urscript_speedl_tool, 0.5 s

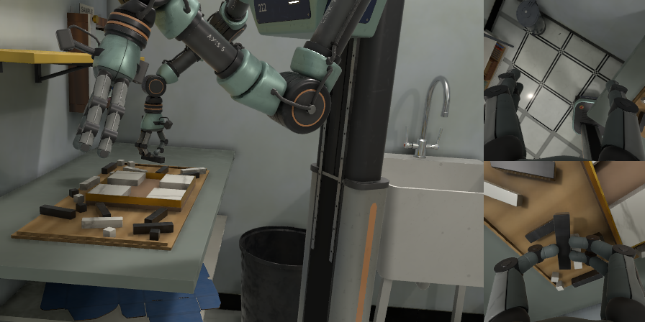R -280 333 1453, 0 100 0, -55 0 -84, 14, tips 0 -17 130, 12 14 131, -12 14 131. L -203 121 593, -26 92 -30, -45 16 88, 126, tips 0 75 145, 12 -74 147, -12 -74 147. Base. Camera 410, 1 22 97, 100 -6 0

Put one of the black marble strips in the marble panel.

speedl(in_tool([0.086, 0.115, -0.001, -0.01, -0.01, 0.73]), a=5) # right
rq_move(255) # right
set_thumb([0.000, 0.000, 0.000]) # right
set_index([0.000, 0.000, 0.000]) # right
set_middle([0.000, 0.000, 0.000]) # right
speedl(in_tool([0.000, 0.000, 0.000, 0.00, 0.00, 0.00]), a=5) # left
rq_move(0) # left
set_thumb([0.000, 0.000, 0.000]) # left
set_index([0.000, 0.000, 0.000]) # left
set_middle([0.000, 0.000, 0.000]) # left
set_base([0.000, 0.000, 0.000])
